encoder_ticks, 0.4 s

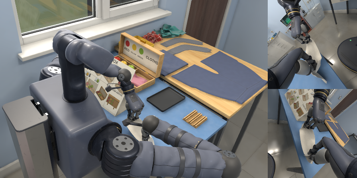R joints 82 40 -104 137 -142 63 -114, 368 -33 153, 0 0 -100, 73 69 0, 0, tips 13 39 125, 24 47 125, 6 50 125, -10 43 56, -22 41 51. L joints 72 55 -86 118 96 -53 -37, 402 110 150, 1 -1 -100, 4 100 -1, 0, tips 14 -38 125, 24 -47 124, 7 -48 125, -10 -43 56, -22 -42 51. Torso joints 700. Base. Camera -243 -606 1061, 53 60 -60, 78 -63 7
2985,2499,864,3606,435,2767,756,0,13,39,125,24,47,125,6,50,125,-10,43,56,-22,41,51,2862,2671,1068,3394,3143,1444,1630,0,14,-38,125,24,-47,124,7,-48,125,-10,-43,56,-22,-42,51,700,0,0,2048

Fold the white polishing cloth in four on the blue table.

2949,2459,857,3640,382,2831,819,0,19,77,105,18,31,117,5,33,115,-10,43,56,-21,41,51,2844,2722,1051,3457,3116,1467,1646,0,20,-76,106,17,-30,117,3,-30,114,-10,-44,55,-21,-41,52,699,0,0,2048
